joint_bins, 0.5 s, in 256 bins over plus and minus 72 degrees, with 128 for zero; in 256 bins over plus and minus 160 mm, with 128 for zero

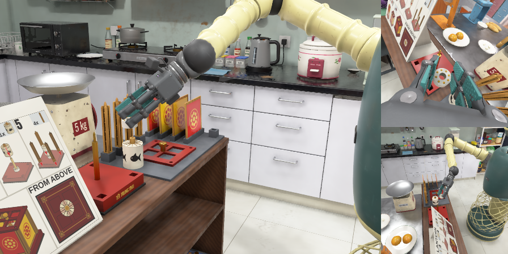R joints 115 26 68 117 50 41 76, 729 161 193, 59 54 -59, 68 -74 0, 36. Torso joints 538. Base. Camera 208 948 468, 38 -87 -31, -91 -41 1

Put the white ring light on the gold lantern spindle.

132 112 133 109 142 136 128 60 129 128 128 128
